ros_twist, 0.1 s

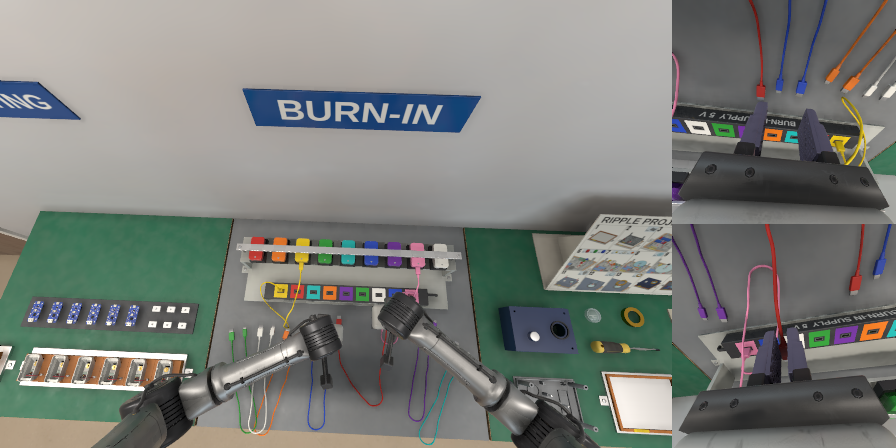R 259 -136 133, 0 0 -100, 4 100 0, 11. L 224 32 115, 5 0 -100, 8 100 0, 38. Base. Head 0 69. Camera 216 0 941, 36 0 -93, 0 -100 0

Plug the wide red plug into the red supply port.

right_twist: {linear: {x: 0.038, y: -0.126, z: 0.043}, angular: {x: 0.00, y: 0.00, z: 0.00}}
right_gripper: {position: 0.000}
left_twist: {linear: {x: 0.055, y: -0.121, z: -0.086}, angular: {x: 0.00, y: 0.00, z: 0.00}}
left_gripper: {position: 0.038}
cmd_vel: {linear: {x: 0.000, y: 0.000}, angular: {z: 0.00}}
head: {pan: 0.00, tilt: 0.00}
